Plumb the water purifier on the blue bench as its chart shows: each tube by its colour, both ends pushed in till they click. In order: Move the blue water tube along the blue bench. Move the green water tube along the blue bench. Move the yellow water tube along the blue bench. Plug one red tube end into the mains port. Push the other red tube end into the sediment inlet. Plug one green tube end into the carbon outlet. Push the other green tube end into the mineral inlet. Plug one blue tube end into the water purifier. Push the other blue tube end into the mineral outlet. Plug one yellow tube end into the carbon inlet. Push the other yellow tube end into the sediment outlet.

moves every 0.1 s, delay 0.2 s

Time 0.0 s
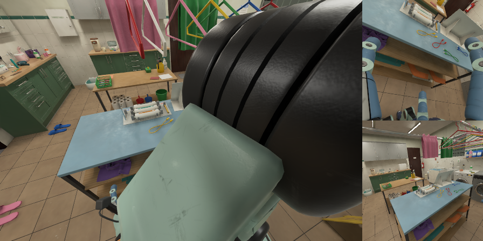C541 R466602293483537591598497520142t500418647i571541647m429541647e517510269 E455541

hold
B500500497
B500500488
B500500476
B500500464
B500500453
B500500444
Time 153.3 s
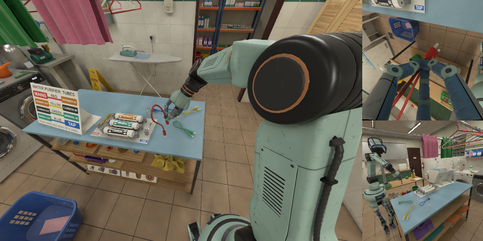C546 R485599355443581484568536436000t500493648i504502647m494508648e541518287 E488546

B501529453
B501527455
B501524459
B501522462
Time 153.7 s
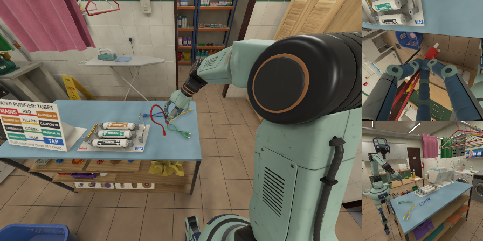C545 R485599355443581484568536436000t500493648i504502646m494508648e541518287 E488546

B501521466
B501519469
B500516473
B500514477
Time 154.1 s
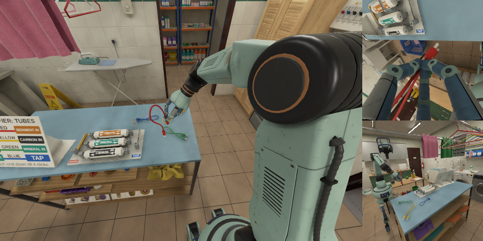C545 R485599355443581484568536436000t500493648i504502646m494508648e541518287 E488546

B500512481
B500509485
B500506489
B501504493
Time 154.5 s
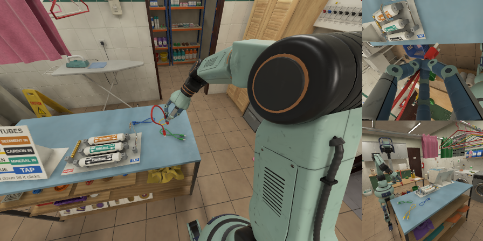C545 R485599355443581484568536436000t500493648i504502646m494508648e541518287 E488546

hold
B500502500
B499503500
B498506500
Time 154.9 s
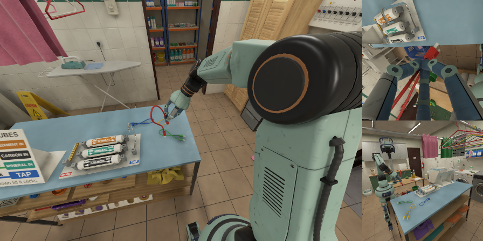C546 R485599355443581484568536436000t500493648i504502646m494508648e541518287 E488546

B498509500
B498511500
B497513500
B496515500
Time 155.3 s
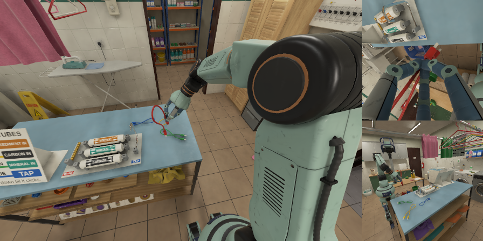C545 R485599355443581484568536436000t500493648i504502646m494508648e541518287 E488546

B496518500
B496520499
B495522499
B495523500
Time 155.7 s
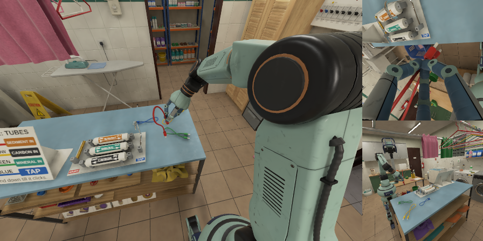C545 R485599355443581484568536436000t500493648i504502646m494508648e541518287 E488546

B494525500
B494528500
B493530500
B493531500
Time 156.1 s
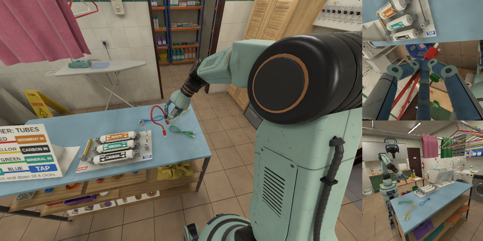C546 R485599355443581484568536436000t500493648i504502646m494508648e540518287 E488546

B493532500
B493533500
B492535499
B492536499
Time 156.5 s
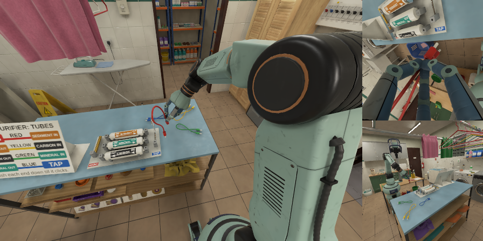C546 R485599355443581484568536436000t500493648i504502646m494508648e541518287 E488546

B492537500
B492538500
B491539500
B491539500
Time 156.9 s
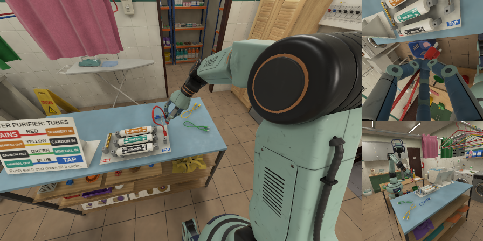C545 R485599355443581484568536436000t500493648i504502646m494508648e541518287 E488546

B491539500
B491540499
B491540499
B491540500
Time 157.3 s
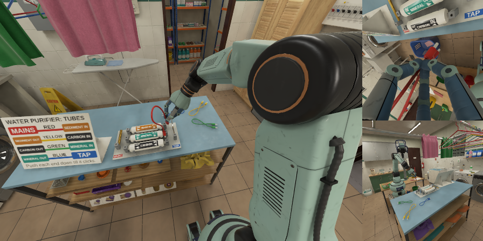C545 R485599355443581484568536436000t500492648i504502646m494508648e541518287 E488546

B491540500
B491540500
B492539500
B492538500
